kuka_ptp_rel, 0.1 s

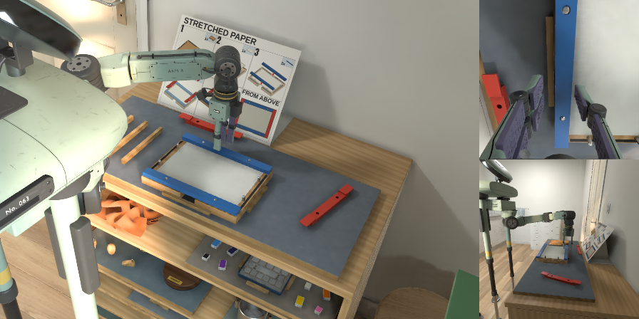R joints -46 96 82 101 -98 -96 30, 730 -40 85, 1 0 -100, -100 -8 -1, 40. Torso joints 621. Base. Camera -294 -657 981, 69 37 -63, 53 -84 8

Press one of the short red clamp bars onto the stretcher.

PTP_REL {A1 0.20, A2 -0.12, A3 -0.01, A4 -3.29, A5 0.56, A6 -0.43, A7 2.87}
